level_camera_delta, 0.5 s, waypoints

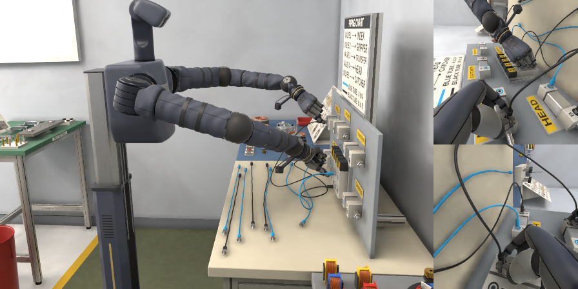R 397 529 1528, 76 64 -3, 4 0 100, 0, tips 18 36 124, 16 57 125, 7 45 63, -10 42 57, -22 41 51. L 419 365 1703, 75 64 -14, 19 0 98, 0, tips 17 -37 124, 16 -58 125, 7 -45 63, -10 -43 56, -22 -42 51. Base. Camera 604, -1 26 97, 100 3 0

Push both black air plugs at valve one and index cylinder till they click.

R496502499500500500500t501526489i505474487m500500500r500500500l500500500 L496501500500500500501t501473488i505524488m500500500r500499500l500500500 B500500500
